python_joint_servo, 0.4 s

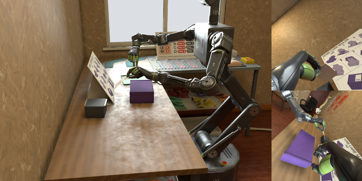R joints 68 40 -62 88 98 -62 -36, 533 -93 939, 6 16 -98, 27 95 17, 25, tips 15 27 124, 24 67 125, 6 67 125, -10 40 66, -22 39 60. L joints 33 44 -56 106 124 45 -79, 603 177 949, 90 -8 -43, -42 5 -90, 0, tips 15 -41 123, 23 -52 125, 6 -52 125, -10 -43 56, -22 -42 51. Torso joints 388. Base. Camera 700 1738 1447, -8 -93 -36, -100 10 -2
right.servo_j([1.187, 0.694, -1.088, 1.538, 1.707, -1.080, -0.622])
right.gripper.move(0.025)
right.move_thumb(0.015, 0.027, 0.124)
right.move_index(0.024, 0.067, 0.125)
right.move_middle(0.006, 0.067, 0.125)
right.move_ring(-0.010, 0.040, 0.066)
right.move_little(-0.022, 0.039, 0.060)
left.servo_j([0.579, 0.762, -0.971, 1.845, 2.171, 0.791, -1.375])
left.gripper.move(0.000)
left.move_thumb(0.015, -0.041, 0.123)
left.move_index(0.023, -0.052, 0.125)
left.move_middle(0.006, -0.052, 0.125)
left.move_ring(-0.010, -0.043, 0.056)
left.move_little(-0.022, -0.042, 0.051)
torso.move(0.388)
base.move(0.000, 0.000, 0.000)

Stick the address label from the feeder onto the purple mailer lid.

right.move_thumb(0.015, 0.027, 0.125)
right.move_ring(-0.010, 0.040, 0.067)
right.move_little(-0.021, 0.039, 0.060)
left.servo_j([0.488, 0.638, -1.059, 2.059, 2.144, 1.022, -1.608])
left.move_thumb(0.016, -0.051, 0.120)
left.move_index(0.022, -0.047, 0.123)
left.move_middle(0.006, -0.046, 0.122)
left.move_ring(-0.010, -0.044, 0.055)
left.move_little(-0.021, -0.041, 0.052)
